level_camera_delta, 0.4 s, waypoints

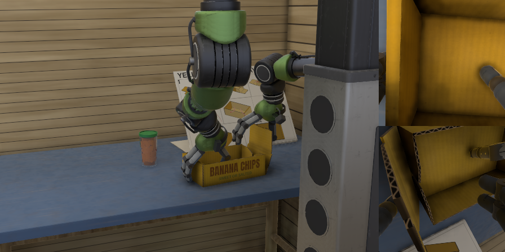R 176 401 1377, -49 87 -3, -80 -46 -40, 80, tips 0 -49 145, 12 48 147, -12 48 146. L 37 463 1303, -16 94 30, 90 2 43, 86, tips 0 52 145, 12 -51 147, -12 -51 147. Base. Camera 1263, 0 24 97, 100 1 0

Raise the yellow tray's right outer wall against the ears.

R488494496489501528498t500503501i500500500m500500500 L498514498496499505501t500502501i500500500m500502501 B500500500
